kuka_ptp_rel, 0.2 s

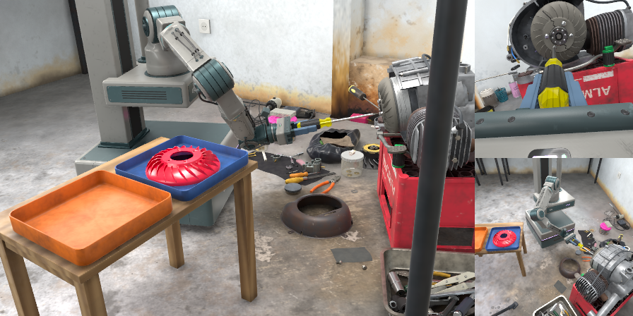R joints 50 102 30 111 -59 -91 -37, 560 -11 336, 98 13 18, 15 -98 -13, 31. Torso joints 125. Base. Camera 746 -1589 952, -25 87 -42, 97 25 -6

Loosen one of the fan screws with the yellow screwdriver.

PTP_REL {A1 3.55, A2 2.44, A3 2.38, A4 -0.09, A5 -2.77, A6 3.91, A7 23.05}
GRIP(21.0)
